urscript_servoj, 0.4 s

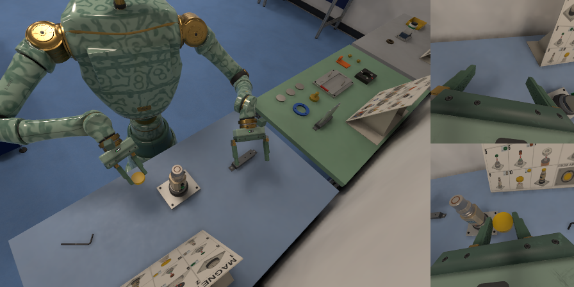R joints 70 44 -83 127 42 -74 -94, 497 -78 164, 72 37 -59, 46 -89 1, 42. L joints 18 45 -10 117 53 -73 -138, 551 329 157, 81 -11 -57, -13 -99 0, 110. Torso joints 369. Base. Camera 866 -15 855, -50 28 -82, 35 93 10
servoj([1.2287, 0.7642, -1.4567, 2.2133, 0.7368, -1.2983, -1.6411]) # right
rq_move(157) # right
servoj([0.3211, 0.7836, -0.1724, 2.0472, 0.9225, -1.2764, -2.4152]) # left
rq_move(0) # left
set_torso([0.369])
set_base([0.000, 0.000, 0.0000])

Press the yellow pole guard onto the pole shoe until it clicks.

servoj([1.3401, 0.6034, -1.4352, 2.1416, 0.8952, -1.3501, -1.6825]) # right
rq_move(180) # right
set_base([0.000, 0.000, 0.0001])
